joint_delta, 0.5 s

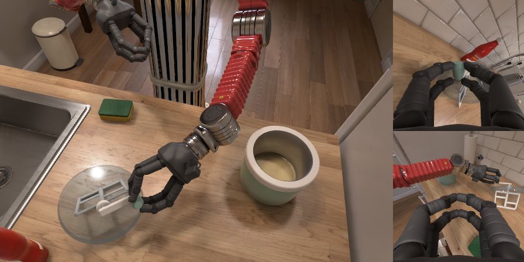R joints 21 22 -40 126 37 -61 89, 448 51 232, 47 75 -46, 85 -53 0, 0, tips 18 -7 142, 18 2 143, -18 5 142, -18 -4 142. L joints 37 11 -15 53 -104 35 -106, 758 143 109, 76 -56 -33, -21 -69 70, 17, tips 19 16 146, 18 -17 145, -18 -17 146, -18 13 145. Torso joints 631. Camera 926 296 632, -57 -12 -81, -24 97 3

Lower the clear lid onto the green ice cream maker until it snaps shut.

R500500500500500500500504t500494502i500506503m500504502r500495502 L500500500499500500499485t500469481i500542473m500543472r500457469
